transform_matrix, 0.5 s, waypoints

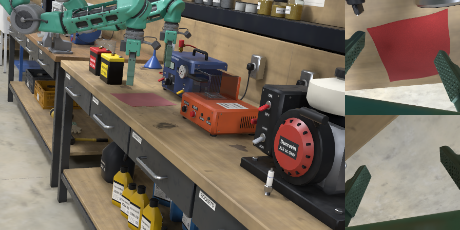R 377 -292 161, 0 0 -100, 0 -100 0, 104. L 528 154 164, 0 0 -100, 0 -100 0, 104. Base. Camera 386 -1976 486, 9 96 -25, 99 -6 12
right matrix: 1.000 0.000 -0.002 0.377 0.000 -1.000 -0.001 -0.292 -0.002 0.001 -1.000 0.161; gripper: 0.104
left matrix: 1.000 0.000 0.001 0.528 0.000 -1.000 -0.002 0.154 0.001 0.002 -1.000 0.164; gripper: 0.104
base: 0.000 0.000 0.000

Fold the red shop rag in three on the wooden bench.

right matrix: 1.000 0.000 0.000 0.376 0.000 -1.000 0.001 -0.291 0.000 -0.001 -1.000 0.161
left matrix: 1.000 0.000 0.000 0.527 0.000 -1.000 0.001 0.155 0.000 -0.001 -1.000 0.164
base: 0.033 -0.046 0.238
